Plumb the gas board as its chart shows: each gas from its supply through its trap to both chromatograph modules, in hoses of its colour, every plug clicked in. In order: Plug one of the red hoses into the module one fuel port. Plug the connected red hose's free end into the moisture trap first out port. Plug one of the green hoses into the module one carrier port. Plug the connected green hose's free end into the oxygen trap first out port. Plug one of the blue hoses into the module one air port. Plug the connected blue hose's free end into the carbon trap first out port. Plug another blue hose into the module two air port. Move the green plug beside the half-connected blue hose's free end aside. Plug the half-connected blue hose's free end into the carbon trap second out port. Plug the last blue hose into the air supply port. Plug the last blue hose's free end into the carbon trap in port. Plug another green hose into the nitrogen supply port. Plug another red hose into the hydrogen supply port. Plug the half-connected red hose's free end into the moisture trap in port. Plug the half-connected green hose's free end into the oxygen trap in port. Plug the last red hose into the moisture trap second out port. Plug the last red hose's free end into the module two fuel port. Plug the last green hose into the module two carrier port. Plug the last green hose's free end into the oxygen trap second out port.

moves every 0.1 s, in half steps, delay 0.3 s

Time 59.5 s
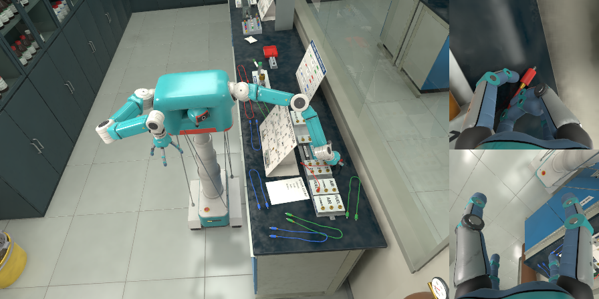C548 R405762484499600501600501503126t500427623i572500623m500572623r428500623e340734498 L638842523562573528559433545000t500485598i521500623m500516574r480500623e576753553

Li498500500
L498504499502500496500i497500499m500503505
L496508498505502493500i496500499m500503504
L493510497506506492500i498500499
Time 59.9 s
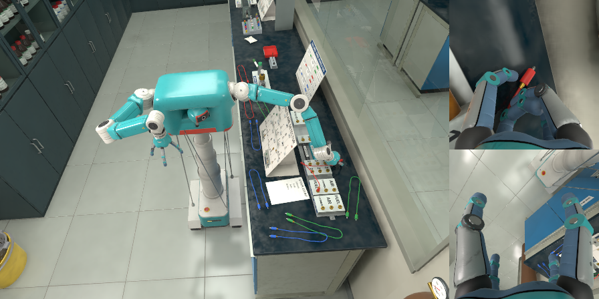C548 R405762484499600501600501503126t500427623i572500623m500572623r428500623e340734498 L638842523562573528558433546000t500485598i520500623m500516575r480500623e576753553

L492514499i501500500m500504504
L492514499504502495500
L492514499504502495500
Lm500503505
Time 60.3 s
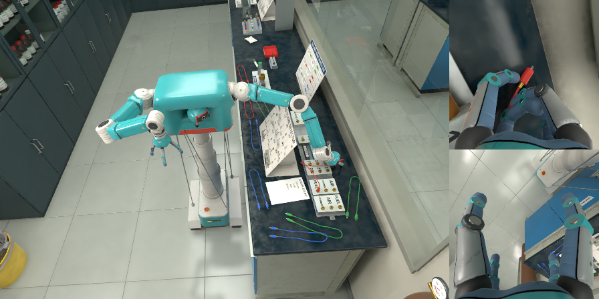C548 R405762484499600501600501503126t500427623i572500623m500572623r428500623e340734498 L638842523564571528557431544000t500485598i518500623m500517575r480500623e576753553

Li492500500m500502507r506500500
Li491500501m500501508r510500500
Li492500500m500500509
Lm500500509
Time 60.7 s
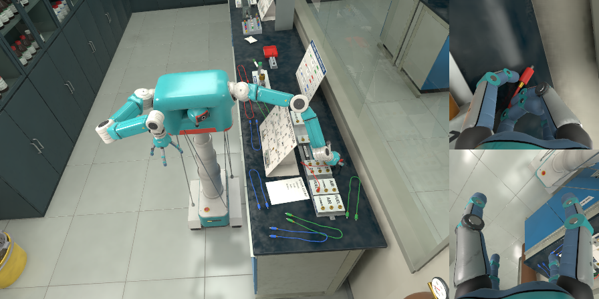C548 R405762484499600501600501503126t500427623i572500623m500572623r428500623e340734498 L638842523564571528557431544000t500486599i517500623m500517575r482500624e576753552

Lm500500509
Lm500499510
Li498500500r502500499
Li496500499r502500498
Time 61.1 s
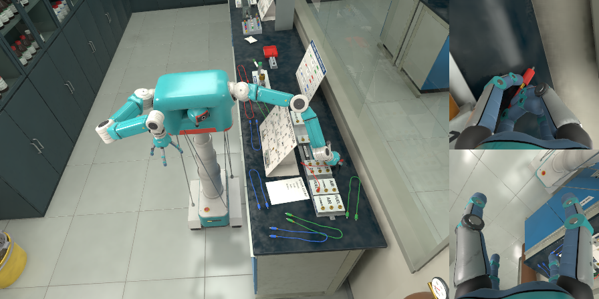C548 R405762484499600501600501503126t500427623i572500623m500572623r428500623e340734498 L638842523564571528557431544000t500486598i511500623m500517575r489500624e576753552

Li495500498r503500497
Li495500498
Lr502500499
Li498500499r500500501
